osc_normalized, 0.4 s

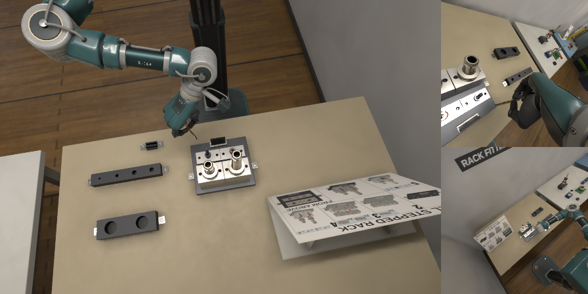R 471 -117 175, -6 3 -100, 52 -85 -6, 0, tips 17 35 106, 19 52 108, 6 44 64, -10 41 58, -22 41 53. Base. Camera 824 -29 869, -38 0 -93, 14 99 -5

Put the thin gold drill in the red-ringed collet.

[0.175, 0.469, -0.012, 0.057, -0.016, -0.003, 1.00, 0.000, 0.000, 0.000, 0.000, 0.000, 0.000, 0.000, 0.000, 0.000, 0.000, 0.000, 0.000, 0.000, 0.000, 0.000, 0.000, 0.000, 0.000]
